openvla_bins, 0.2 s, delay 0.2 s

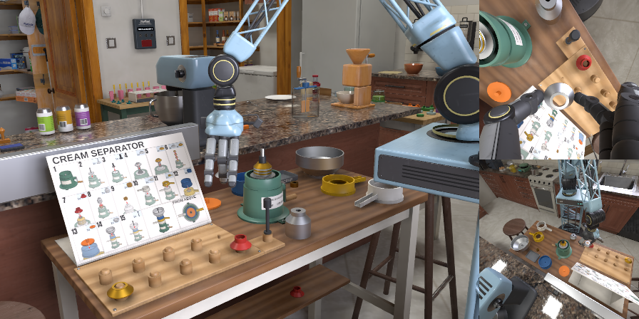R -39 34 1255, 1 97 25, -9 25 -97, 54, tips 0 -40 176, 30 115 165, 0 38 178, -30 113 166. Base. Camera 573, -3 -96 -28

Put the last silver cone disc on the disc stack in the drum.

147 105 153 128 128 129 66 128 128 128 128 128 128 128 128 128 128 128 128 128 128 128
